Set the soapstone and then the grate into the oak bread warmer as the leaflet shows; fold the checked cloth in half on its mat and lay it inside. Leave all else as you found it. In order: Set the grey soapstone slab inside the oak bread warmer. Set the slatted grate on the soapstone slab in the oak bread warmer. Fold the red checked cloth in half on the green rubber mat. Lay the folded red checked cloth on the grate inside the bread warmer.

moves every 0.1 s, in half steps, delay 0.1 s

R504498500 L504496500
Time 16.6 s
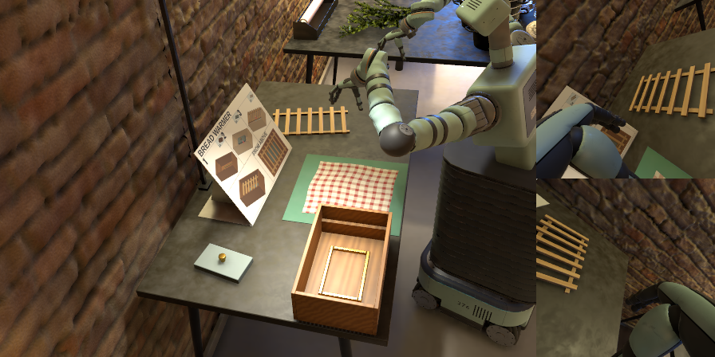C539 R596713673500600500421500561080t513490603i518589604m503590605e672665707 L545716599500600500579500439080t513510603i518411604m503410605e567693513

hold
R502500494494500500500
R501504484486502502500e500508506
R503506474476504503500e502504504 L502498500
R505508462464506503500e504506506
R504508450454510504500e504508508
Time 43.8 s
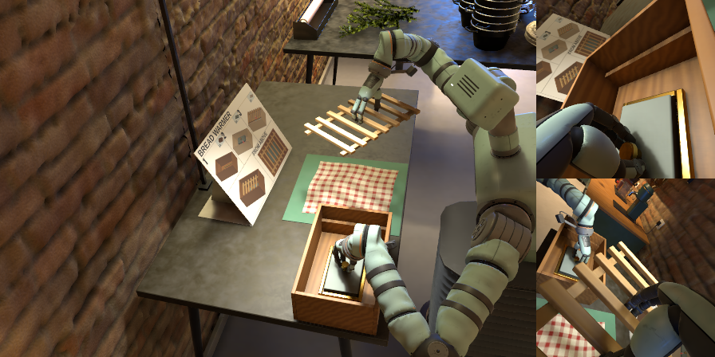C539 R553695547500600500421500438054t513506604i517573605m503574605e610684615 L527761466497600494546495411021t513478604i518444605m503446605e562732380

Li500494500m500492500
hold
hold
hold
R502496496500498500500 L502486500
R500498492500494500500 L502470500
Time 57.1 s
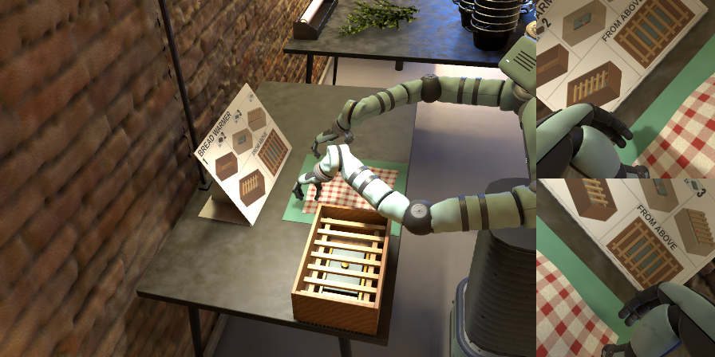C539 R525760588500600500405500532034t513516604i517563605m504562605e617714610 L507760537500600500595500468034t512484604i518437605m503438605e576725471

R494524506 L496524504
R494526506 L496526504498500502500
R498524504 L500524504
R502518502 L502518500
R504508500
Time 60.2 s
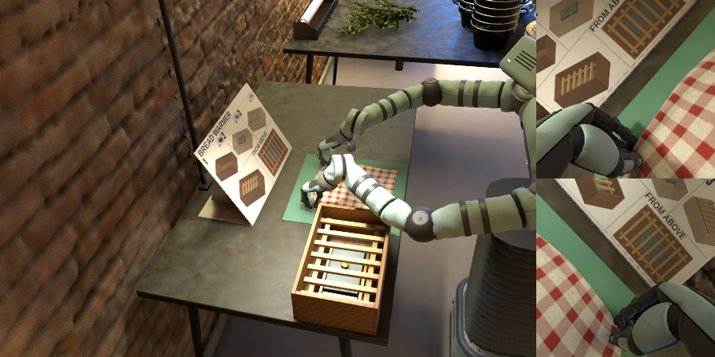C539 R526768589499600500406498533002t513533605i518552608m503544606e618718611 L510768537499600500595501468002t513469605i518450606m503458606e577730470

Rt500505500m500498499 Lt500494500i500507499m501502499
R506506498t500506499 Li500507498
R510496497t500507499 L506492496t500494498i500505499m501505498
R514482495t501507498i499494498m501493498 L514478495t501488496i499508497m501508497
R533468490t501511496i499490497m501492497 L533464488t501483493i498511495m501509496
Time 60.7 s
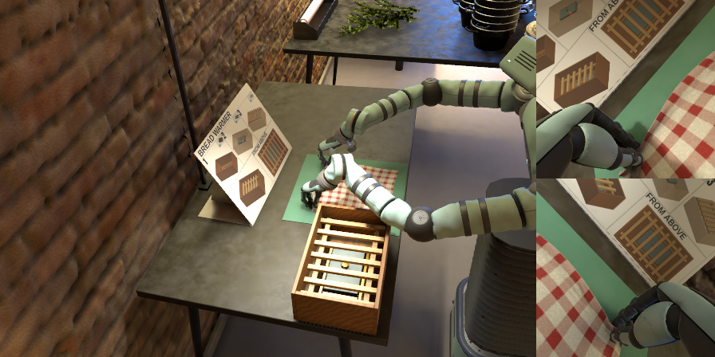C539 R527768588499600500405499533000t512535605i518548606m503544607e618718612 L510768537500600499595500468000t513467606i519456606m503458607e577730470

R553460481t502515493i499488495m501491496 L553458481t502481493i498511496
R567464477t502516493m501491496 L567462475m500508496
R571472476i499489496m501492496 L571472474
R557482479 L557484479
R539488486 L537488486
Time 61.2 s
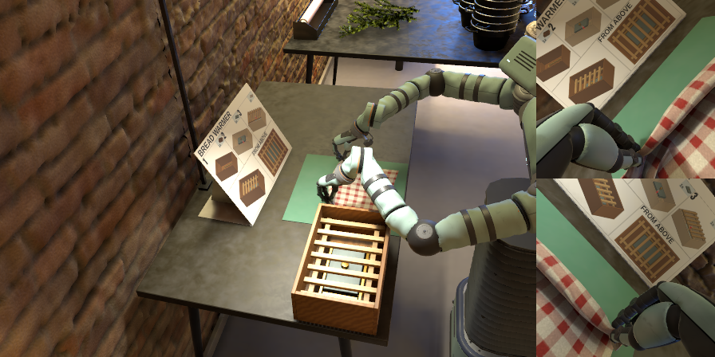C539 R542759583499600501405499533000t513534605i518545606m503541606e625714622 L525759532499600500595501468000t513468606i517458605m504459607e577731456

R520494493 L520494493
hold
hold
L502496498
hold
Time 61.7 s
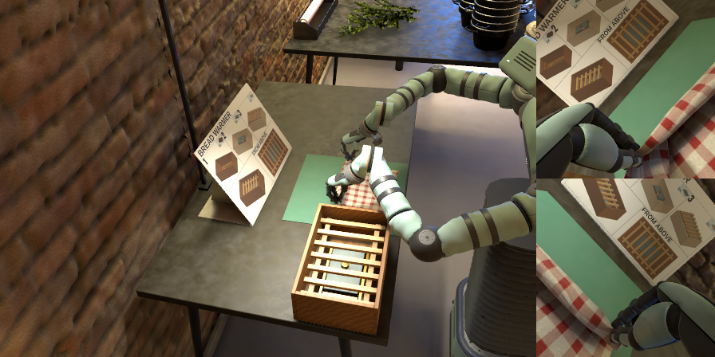C539 R546758582500600500406499533000t513534605i518544606m503541606e626713623 L529758531500600499595500468000t513468606i517458605m504459607e577731455

hold
R518496493 L518498495
R537496486 L537496488
R559496477 L559496479
R578496472e519488519 L575498474
R584504470 L582504472
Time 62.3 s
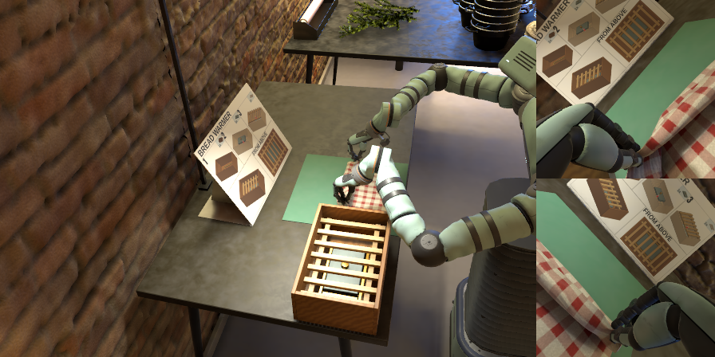C539 R553758580499600500406499533000t513534605i518544606m503541606e628712626 L536758528499600500595501468000t513468606i517458605m504459607e578733451

R580514470 L580514472
R571526474 L571526474
R561530477 L561530477
R547528484 L547528484
R531520488 L533522490
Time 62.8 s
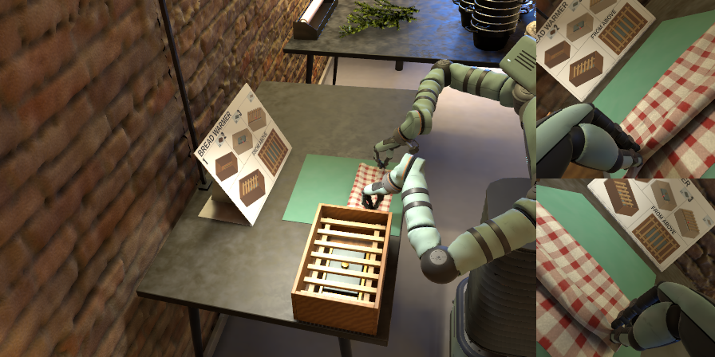C539 R573763573499600501406499533000t513534605i518544606m503541606e633712630 L556763521499600500595501468000t513468606i517458605m504459607e582736441

R516508493 L516510495
R506502498
hold
hold
hold
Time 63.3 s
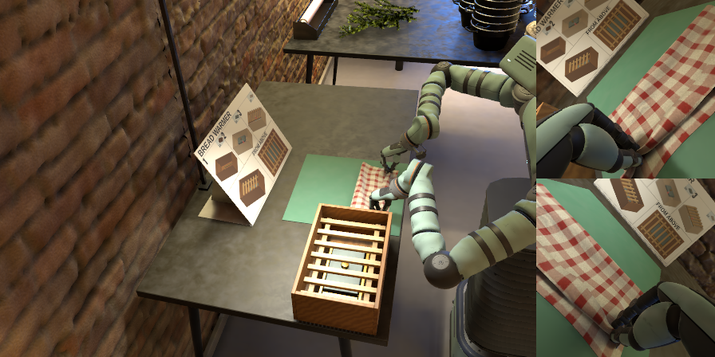C539 R577766571500600500406499533000t513534605i518544606m503541606e633714630 L560766520500600499595500468000t513468606i517458605m504459607e583738440

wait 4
R502498500t501514495i499492497m501495497 Lt502483494i499508497m500506497
Rt501505497i499499498m500502498 Lt501492497i500500499m499498498
Rt500494499i499507499m500511500 Lt500503499i500490501m499490499
Rt500490500i500509500m500514501 Lt500507499i501488501m499485501
Rt500489500i500509500m500512500 Lt501508499i500488500m500488500
Rt500493500m500505499 Li500490499m500494499
Ri500502500 Lt500503500i500496499
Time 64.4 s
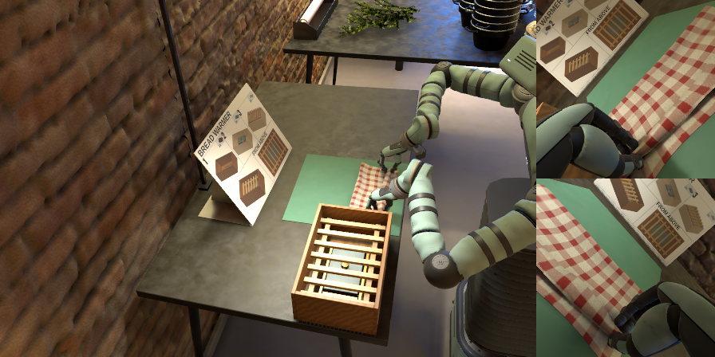C539 R577767571500600500406500533015t513526605i518553605m503554606e633714630 L560766520500600499595500468014t513474605i518448606m503446606e583738440

Li500499499
R508498496t500499500i500501500m500501500 L508498496500500498500t500501500m500499500
R518500493498500496500 L518500493500500496500
R533500488496500492500t500498500 L533500488500500494500t500501500i500499500m500498500
R547498484495500490500m500501500 L547498484497500490500t500501500
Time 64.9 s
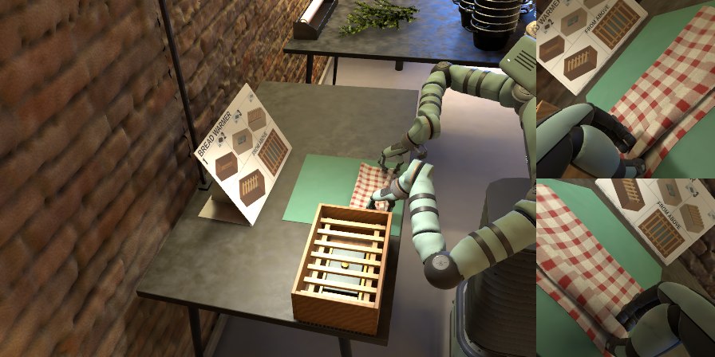C539 R580767570502600499406502533019t513524604i518555605m503555605e634714630 L563767519502600500595498468018t513476604i517445605m503445605e583738438

R547488484495500486500i500501500m500501500 L547488484495500484500t500502500i500498500
R535474488493500480500m500501500 L535474488493500480500
R504462498493500480500t500498500i500502500m500502500 L504462498493500480500t500502500i500498500m500498500
R465454512495500486500 L467454512495500484500
R435464523496500492500t500496500i500504500m500504500 L435464525496500492500t500503500i500497500m500497500
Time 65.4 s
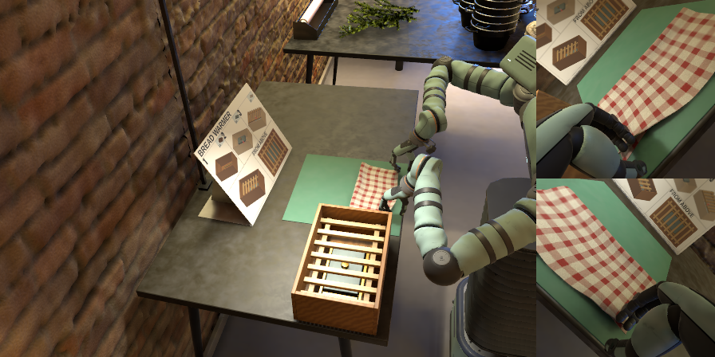C539 R588763568515599495407516532021t513522604i518556605m503556605e634709631 L570762516516599495593484468022t513478604i518443605m503443605e581731438

R412484531498500496500m500503500 L410484533i500497500
R406498535t500496500i500504500m500504500 L404498535500500500500t500504500i500496500m500496500
R410504533 L408504531
R427502526i500502500m500502500 L425502524t500503500i500497500m500497500e497516548
R449500519t500498500 L449500517
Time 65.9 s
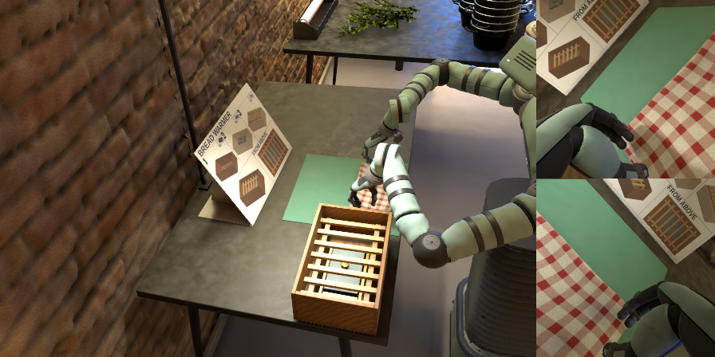C539 R565759576521598492408522532031t512518604i518561605m503561605e629709627 L547759525521598493592478468030t512482604i518439605m503439605e577729450

R471500511m500501500 L472498509
R490498503 L490498503
hold
hold
hold
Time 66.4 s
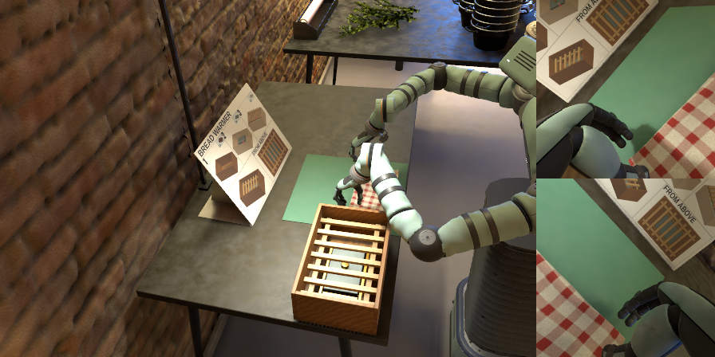C539 R557759578520598493408521532034t512516604i518562605m503563605e627711624 L539759527520598494593479468033t512484604i518437605m503437605e577731454

R500506500 L500506500
R496516502502500500500 L500516500
R494524502 L498524500
R496528500 L498526502
R498524500 L500522500
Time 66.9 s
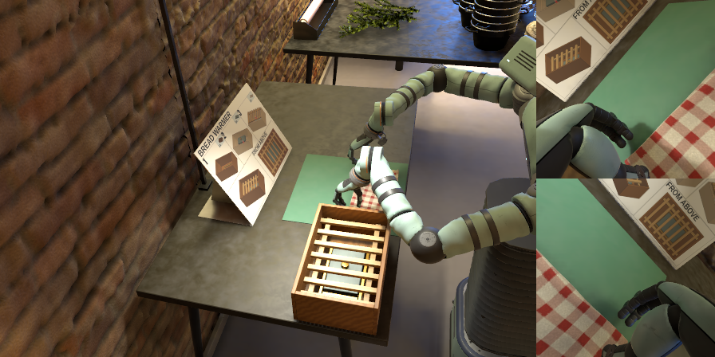C539 R556764579520598494408521532034t512516604i518562605m503563605e626714623 L539764527520598494593479468034t512484604i518437605m503437605e578734455

R500516502 L502516500
R502508500 L502508498
hold
R504500498500498500500
Ri500501500
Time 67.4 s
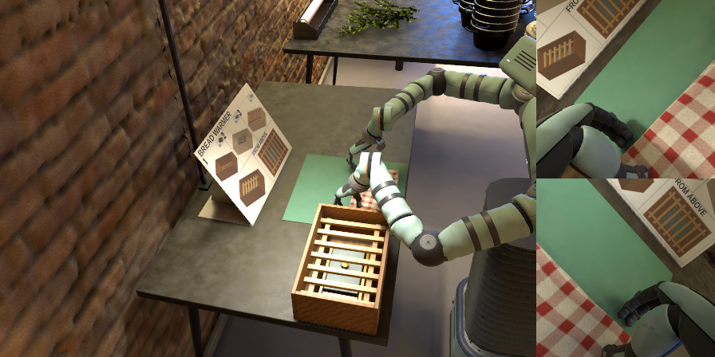C539 R555767579519598494408520532033t512516604i518562605m503563605e626716623 L539767527519598494593479468034t512484604i518437605m503437605e579735455

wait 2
Ri500501501 L502498500
L502500500
R502502498 L502502500
Rt500502500i500498500m500497500 L504502498t500498500i500502500m500502500
R506504498m500499500 L506502498t501496500i500501500m500501500
R508504496t501507499i500495499m500498499 L506504498t501492499i500504500m500502500
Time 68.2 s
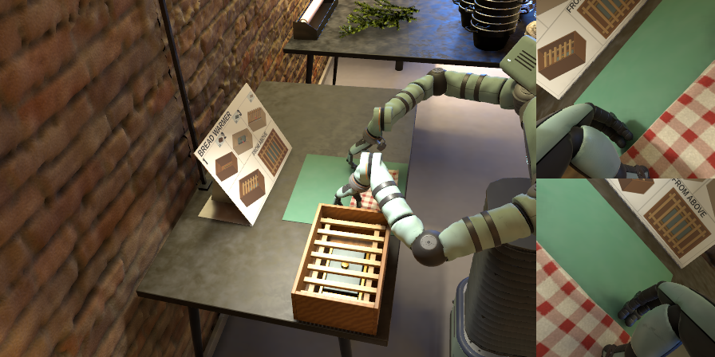C539 R555767579519598494407520531033t512516604i517562605m503562605e626716623 L539767527519598494593480468033t512483604i517437605m503438605e579735454

R510502497t501511498i500492498m500497499 L508504496t501488498i500508499m500503499
R510502497t501509499i500492499 L510504497t501491498i500507499
R510500497t501509499i500492499m500497500 L512502497498500498500t500491498i500509499m500504500
R510498497t500503500i500496500m500498500 L510500495t500497499
R510498497t500505499i500495499m500496500 L510500495t500495499i500506499m500503500
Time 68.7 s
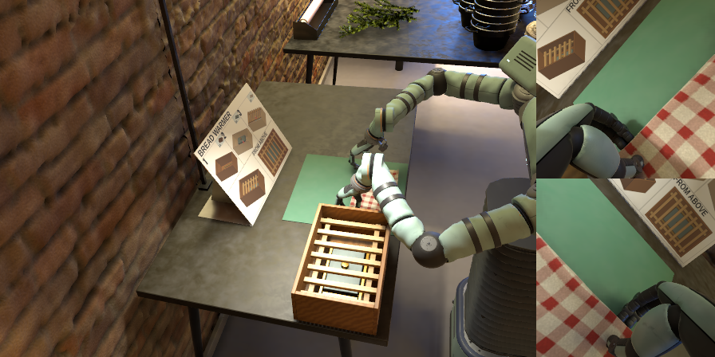C539 R557768578519598494407520531017t514527603i517555604m503558604e627716624 L540768527519598494593480469017t514472603i517442604m503441604e579736454

R508500496t500506498i500495499m500495499 L510500497t500495499i500505499m500503499
R508500496t500506498i500495499 L508500496t500495499i500505499m500504499
R508500496t500505499m500496500 L508500496t500499500i500501500m500502500
R508500496t500503499i500497499 L508498498t500498500i500502500m500502500
R508500496t500503500i500498500 L508498498t500497499i500503500m500502500
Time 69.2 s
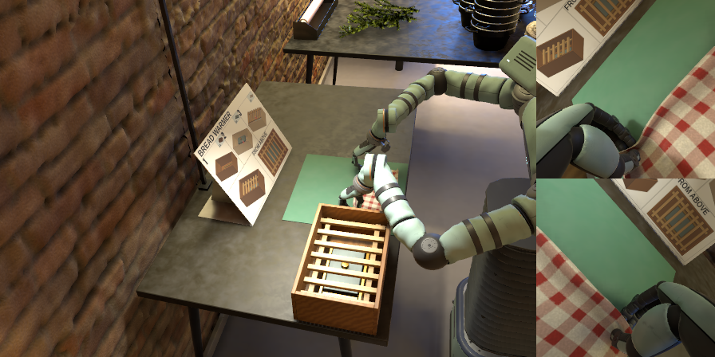C539 R559768578520598494407520531004t514534601i517548603m503553603e627716624 L542768526519598493593479469005t514466601i517450603m503446603e579736452

Ri500497499m500498500 L508500498t500496499m500503500
R504502498t500503500i500497500m500498500 Lt500496499i500503499
R504502500t500503499m500497500 L502500498i500503499m500502500
Rt500504499i500496499 Lt500497499m500502500
Ri500495499m500497500 Lt500497499
hold
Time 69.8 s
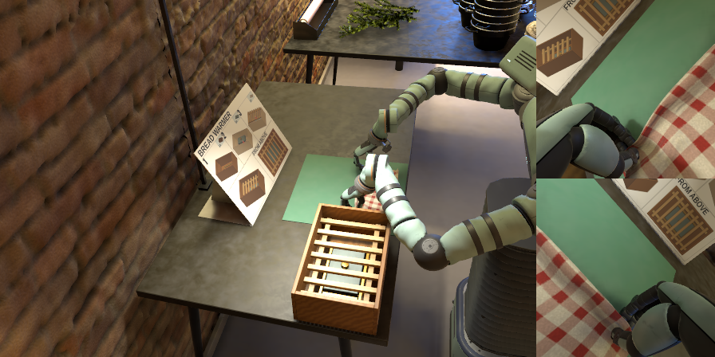C539 R559768578519598494407520531001t514535602i518547604m503549604e628716625 L543769526520598494593479469000t514463601i518452603m503450604e579736452

R504500498t500505499 L502498500i500504499m500501500
R502488498m500498499 L500484500t500496499
R500470500i499494498m500497499 L500466500m500501500
R498448502t500506498 L498446500
R498438502 L498436502i499505499m500502500
R498446502i500493498m500498500 L498444502t500495499
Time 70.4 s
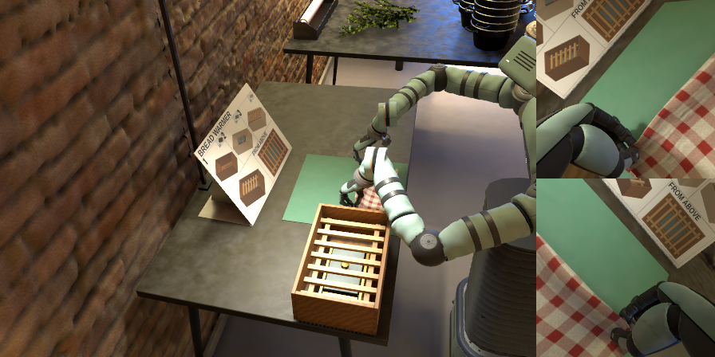C539 R559761578520598494407521531000t514535602i518547604m503548604e627713625 L542761526520598493593479469000t514463602i518451604m503451604e578732452

R498462500t500507498 L498460500
R500478500 L500478500t501494498i500505498
Rm500497499 Lt501494498i500506498m500502500
Rt501508497i499492497 Li500507498
L502498498
Lt501493497
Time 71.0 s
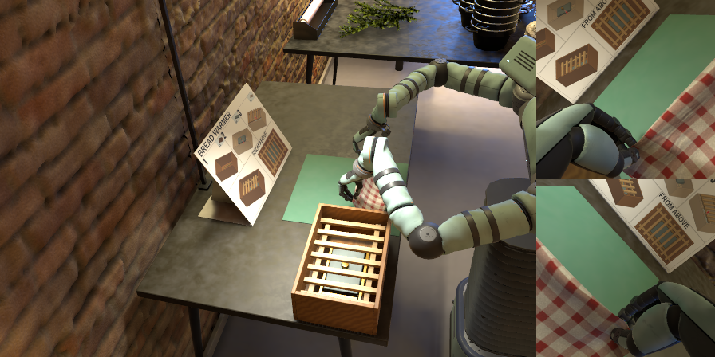C539 R558754578520598494407521531000t514535603i518547605m503546604e627708625 L541754527520598493593479469000t513463602i517452605m503453604e576727454

R504488498 L504488498m500502499
R506472496 L506472498
R510450495 L510450497
R516428495 L514428495
R518410493502500502500 L516412495500500502500
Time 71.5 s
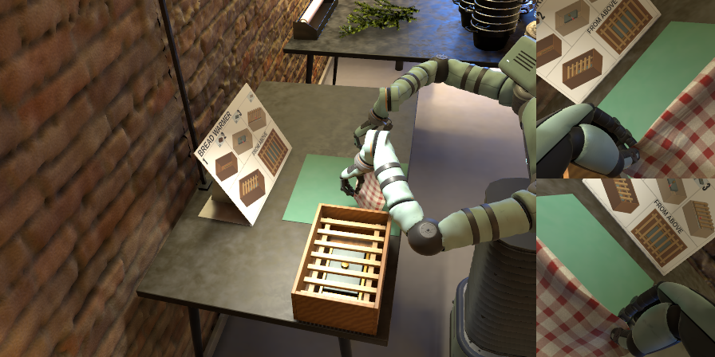C539 R559747577520598494407521531000t514535603i518547605m503546604e627704625 L542746526520598493593479469000t513463602i517452605m503453604e575723453

R520400491502500504500 L518400493502500504500e494444504
R520396491504502508500 L518396493504500508500
R518396493505500514500 L518396493505500514500
R518396491505500518500 L519398489505500518500
R519398483505500518500 L519396485505500518500e505446488
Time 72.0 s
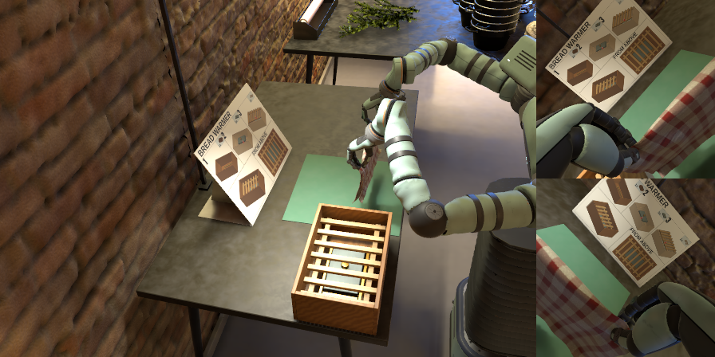C539 R564720576510599497406511532000t514535603i518547605m503546604e630689625 L547720525511599496594489468000t513463602i517452605m503453604e574706452

R512410463505500514500 L516410463505500514500e507460474
R505430436503498510500 L509432434503498510500
R499456414502498506500 L501456412504498506500
R491480401502498502500 L495480402502498502500
R489494397e452488423 L493494398e526516421
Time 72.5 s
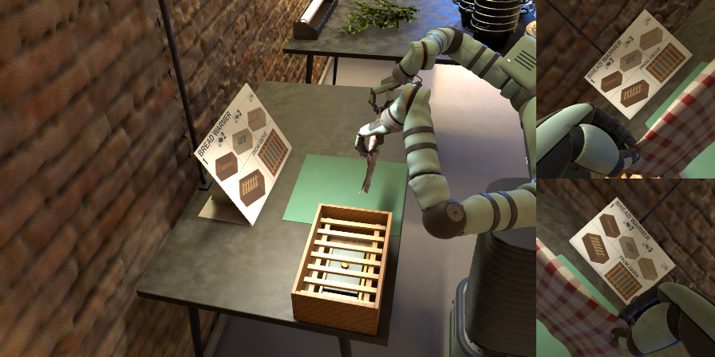C539 R565701557500600500405500531000t514535603i518547605m503546604e626674612 L548701506499600501595501469000t513463602i517452605m503453604e579695435

R491498399500498500500 L493498398498498500500e530520425
R491498399498496502500 L495498398498496500500e536518426
R491496399 L497496400e542516428
R493498406500498502500 L497496404e543512436
R494498416 L497496414500498500500e541508448
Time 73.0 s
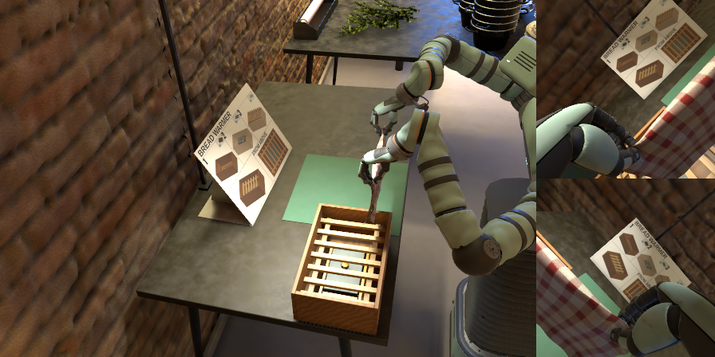C539 R562701532500600500404500529000t514535603i518547605m503546604e618671593 L546701480499600500596501471000t513463602i517452605m503453604e588699417

R495498436498498500500 L496498432e532510462
R496496456 L498496456498498500500
R499498478 L501498478
R502496494500498502500
hold
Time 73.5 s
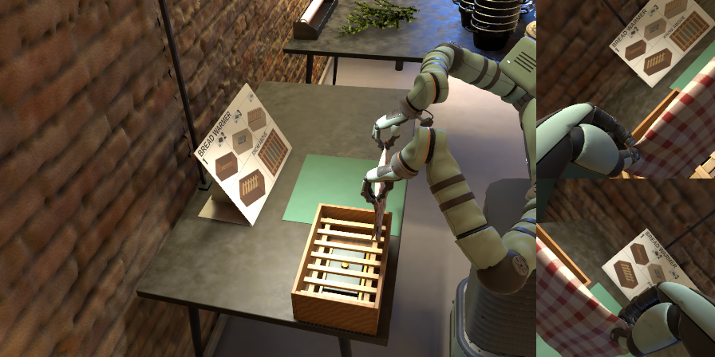C539 R560701518500600500404500528000t514535603i518547605m503546604e615671578 L546701466500600500596500472000t513463602i517452605m503453604e597700406

hold
L502496500
hold
hold
R504496504
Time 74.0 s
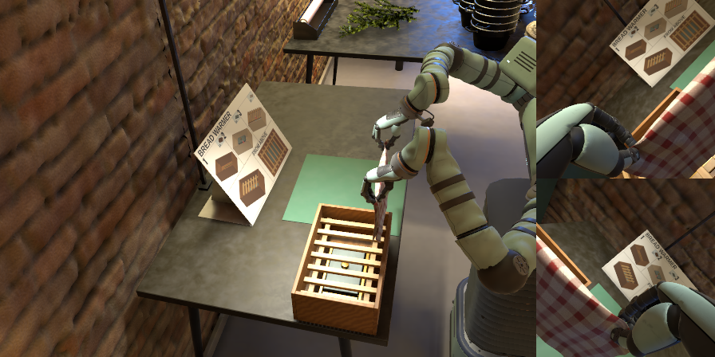C539 R560701518500600500404500528000t514535603i518547605m503546604e615671578 L545701466500600500596500472000t513463602i517452605m503453604e597700406

hold
hold
R504498502
B500501500
B502510499
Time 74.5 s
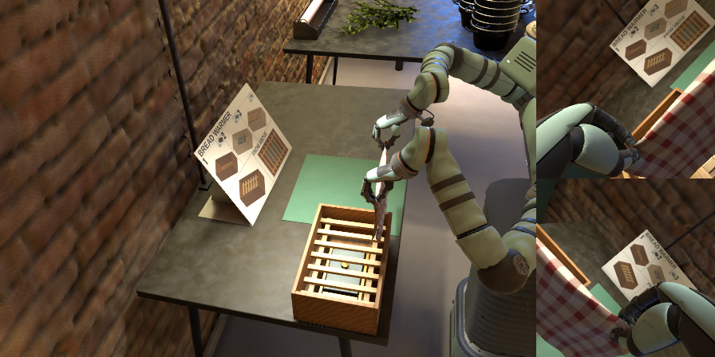C539 R561701518500600500404500528000t514535603i518547605m503546604e615671579 L545701466500600500596500472000t514463602i517452605m503453604e597700406

B505524499
B508538498
B510548498
B511552498
B510549498
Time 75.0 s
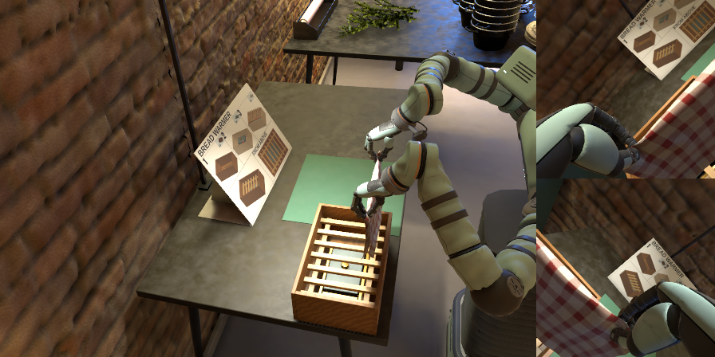C539 R552701502500600500404500528000t514535603i518547605m503546604e608671565 L536702451500600500596500472000t514463602i517452605m503453604e589700393

B508540498
B505527499
hold
hold
hold
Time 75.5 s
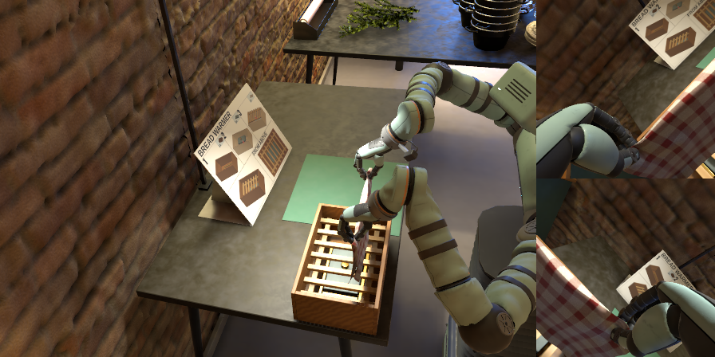C539 R544701489500600501404500529000t514535603i518547605m503546604e600670550 L529702437500600500596500471000t514463602i517452605m503453604e580699377

hold
hold
hold
hold
hold
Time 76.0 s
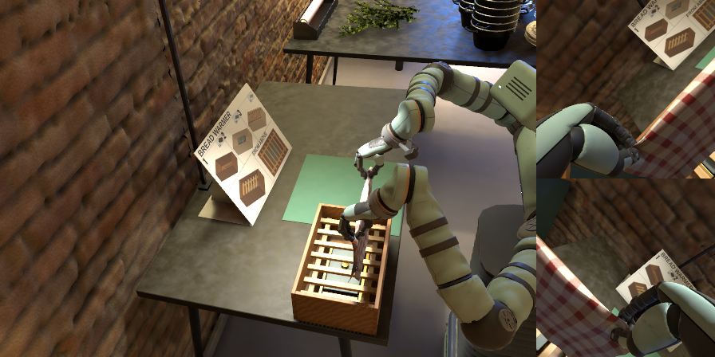C539 R544701489500600501404500529000t514535603i518547605m503546604e600671549 L529702437500600500596500471000t514463602i517452605m503453604e580700377

hold
hold
hold
hold
hold
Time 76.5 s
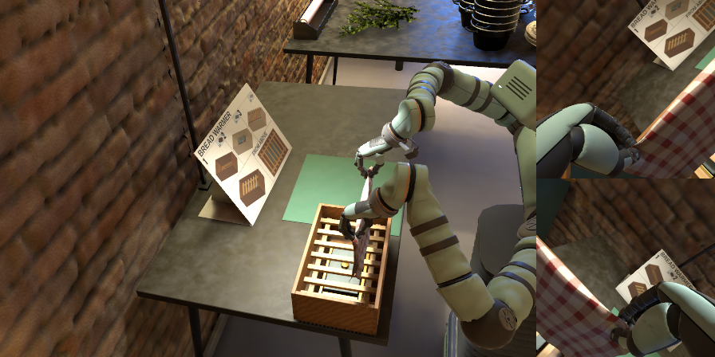C539 R545701490500600500404500529000t514535603i518547605m503546604e600671550 L529701438500600500596500471000t514463602i517452605m503453604e580700377

hold
hold
hold
hold
R504500500 L504500500
R506512498 L506512498
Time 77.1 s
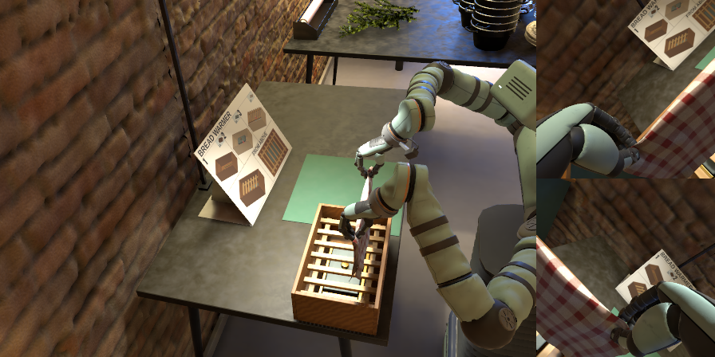C539 R545701490500600500404500529000t514535603i518547605m503546604e600671550 L529701438500600500596500471000t514463602i517452605m503453604e580700377

R510530494 L510528494
R520548491 L520548491
R528564489 L526564491e527534473
R516572495 L516572495500500498500e515550485
R496574502 L496576502
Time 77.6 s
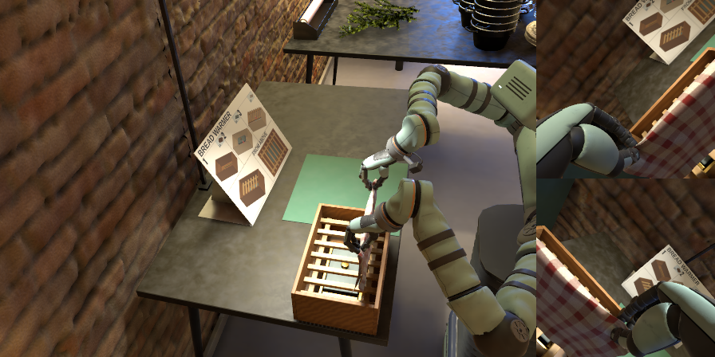C539 R548713488500600500404500529000t514535603i518547605m503546604e598674551 L533712436499600500596501471000t514463602i517452605m503453604e586705372

R470572511 L470570511
R451564518 L451562518
R447558520 L447558522
R449554520 L449554520e472564539
R453544518 L453544518
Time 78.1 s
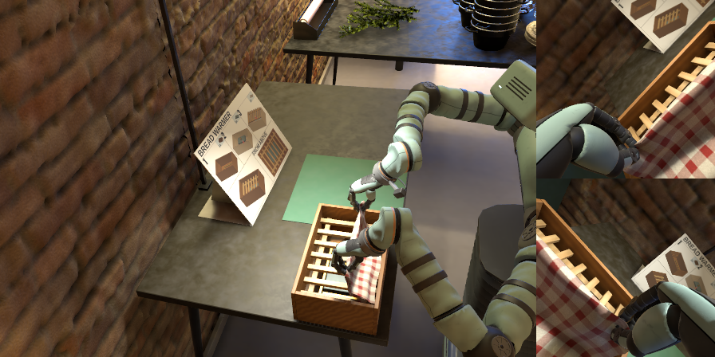C539 R539732490500600500404500529000t514535603i518547605m503546604e594688552 L523732439501600500596499471000t513463602i517452605m503453604e582720376

R455536516 L455536516
R457534516 L457532516
R459532516 L457532516
R465526515 L463526512
R476518509 L476518511
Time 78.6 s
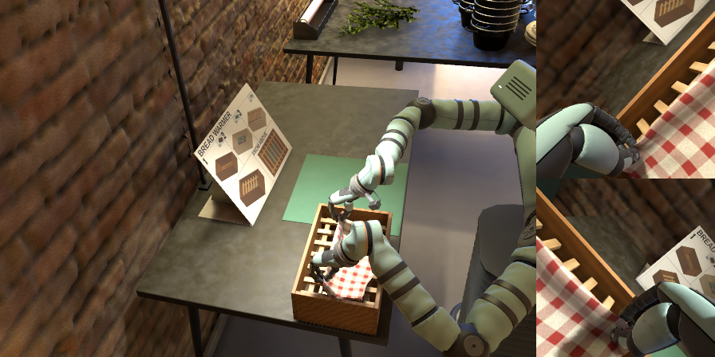C539 R525745495500600500404500529000t514535603i518547605m503546604e592700549 L509745443501600500596499471000t513463602i517452605m503453604e576732386

R488508505 L490506506
L498498502
L502496502500500502500
hold
hold
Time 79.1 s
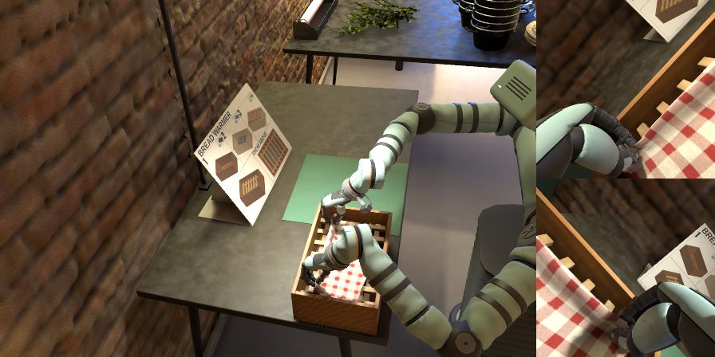C539 R522747495500600500404500529000t514535603i518547605m503546604e591701548 L506747444500600500596500471000t513463602i517452605m503453604e575733388

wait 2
Rt500503498i499496498m501501500 Lt500498499i500503499m501499500
Rt499494501i500504500m500507501 Lt500508501i500496500m500494501
Rt499488501i500509500m500510501 Lt499514502i500492501m500490501
Rt499486502i500511501m500509501 Lt499515502i500490501
Rt500490501i500508501 Li500493501
Lt500505500i500497500
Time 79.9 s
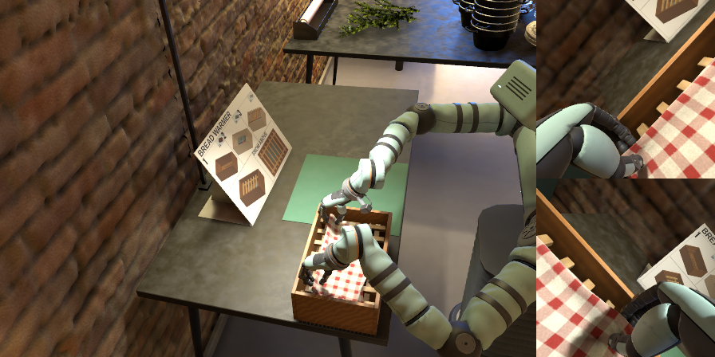C539 R522747495500600500404500529015t513526604i518554605m503555605e591701548 L506747444500600500596500471016t513474604i518446605m503445605e575733388

Rt500499500
R504494502 L504492500
R504482500 L504480500
R508466500 L506466500
R516446501 L512446497
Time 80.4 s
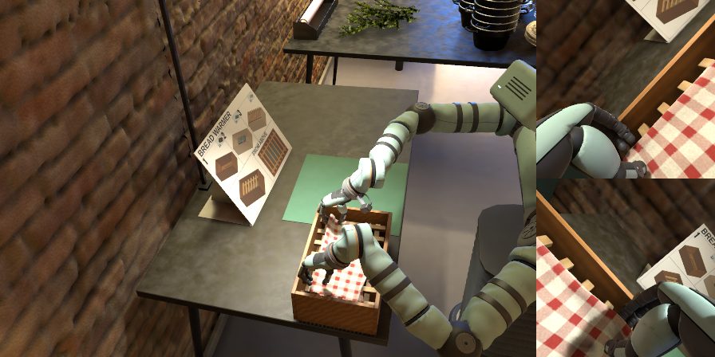C539 R522745495500600500404500529023t512521604i518557605m503557605e591701548 L506745444500600500596500471023t513479604i518443605m503443605e575732388

R522434503t500497500i500502500m500503500 L518432489t500503500i500498500m500497500e492468496
R526440505 L523440485e498474492
R528456505i500502500 L521454483i500497500m500497500
R532466507t500496500i500504500m500504500 L521464479t500504500i500496500m500496500
R536470510t500498500i500503500m500502500 L525468477
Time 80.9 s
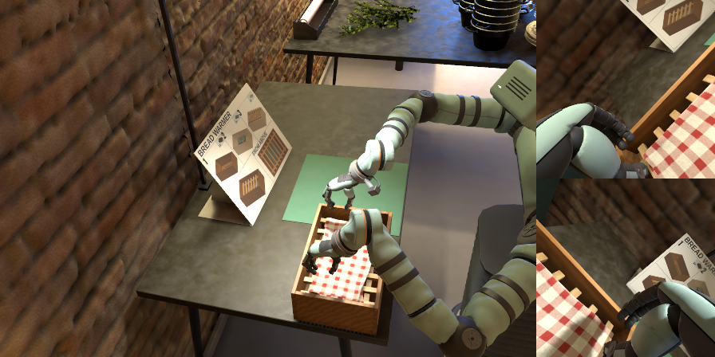C539 R528731496500600500404500529028t512519604i518559605m503560605e593691553 L511731440500600500596500471028t513481604i518440605m503440605e576723383

R538468512t500495500i500505500m500505500 L527468475t500505501i500495500m500495500
R538468512t500498500i500502500m500502500 L527468473t500503501i500497500m500498500
R538470510500502498500t500494500i500505500m500506500 L527468473t500505500i500495500m500495500
R538470508t501498500i500502500m500502500 L527468475t500502500i500498500m500498500
R536472508t501494500i500506500m500505500 L523472475t500505500i500495500m500495500
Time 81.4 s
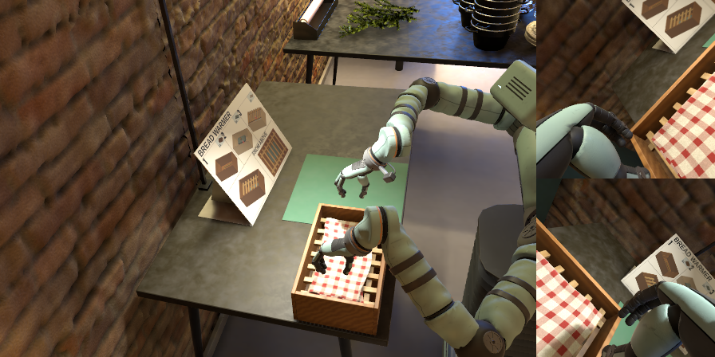C539 R537724498500600500404500529037t512515604i518564606m503564605e595686558 L517724433500600500596500471038t512486605i518435605m503435605e580717377

R530476509t500498500i500502500m500501500 L521476479t500502500i500498500m500498500
R522482507t500495500i500504500m500504500 L517482487t500504500i500496500m500496500
R516486505t500497500 L510486492
R510492502 L506490496e498506502
L504494498
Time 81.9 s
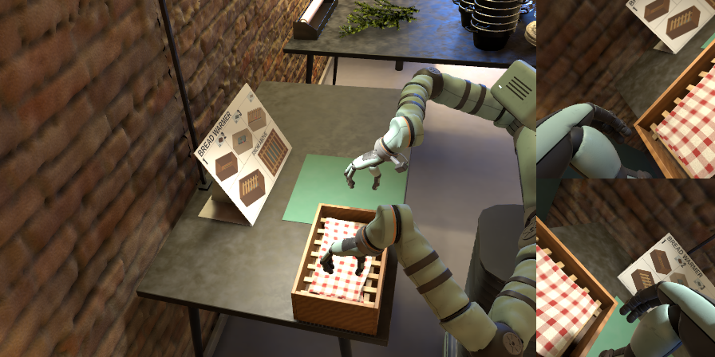C539 R543719500500600500404500529047t513509604i518570606m503569605e598680561 L521719428500600500596500471048t512491605i518430605m503430605e584713373

hold
hold
hold
hold
hold
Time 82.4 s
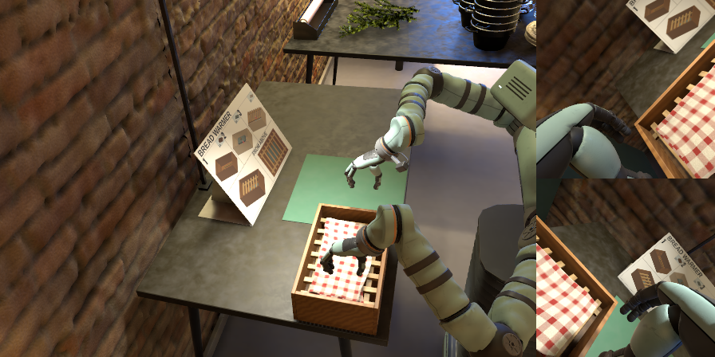C539 R543719500500600500404500529049t513508604i518570606m503570605e598680561 L522718428500600500596500471049t512492605i518429605m503430605e584713373

hold
hold
hold
hold
